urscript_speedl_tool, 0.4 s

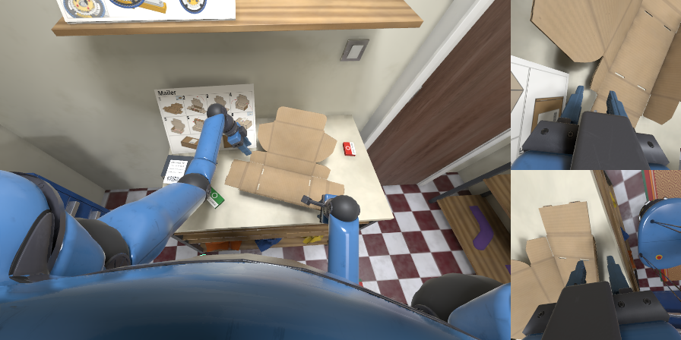R 260 729 240, 8 95 30, -15 31 -94, 41. L -29 739 534, 50 86 -8, 4 -12 -99, 45. Base. Head 8 60. Camera 825, 1 87 49, 100 -1 0

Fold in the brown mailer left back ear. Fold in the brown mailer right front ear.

speedl(in_tool([0.007, 0.003, 0.004, 0.01, 0.02, 0.30]), a=5) # right
rq_move(132) # right
speedl(in_tool([0.000, 0.000, 0.000, 0.00, 0.00, 0.00]), a=5) # left
rq_move(133) # left
set_base([0.000, 0.000, 0.000])
set_head([0.00, 0.00])
